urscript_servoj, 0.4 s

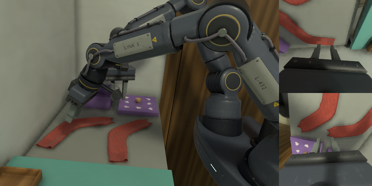R joints -5 28 2 94 -24 62 96, 481 -204 112, -1 0 -100, 98 21 -1, 33. L joints -29 54 -3 69 -24 44 16, 627 -50 109, 39 -16 -91, 38 93 0, 33. Torso joints 427. Base. Camera 528 574 445, -15 -92 -37, -99 13 10
servoj([-0.0843, 0.4883, 0.0329, 1.6467, -0.4121, 1.0895, 1.6837]) # right
rq_move(179) # right
servoj([-0.4975, 0.9340, -0.0558, 1.2004, -0.4122, 0.7619, 0.2785]) # left
rq_move(178) # left
set_torso([0.427])
set_base([0.000, 0.000, 0.0000])

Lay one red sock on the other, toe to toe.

servoj([-0.0624, 0.6391, 0.0174, 1.5100, -0.4159, 1.0577, 1.6560]) # right
servoj([-0.4316, 1.0804, -0.0370, 1.0118, -0.4000, 0.7792, 0.2093]) # left
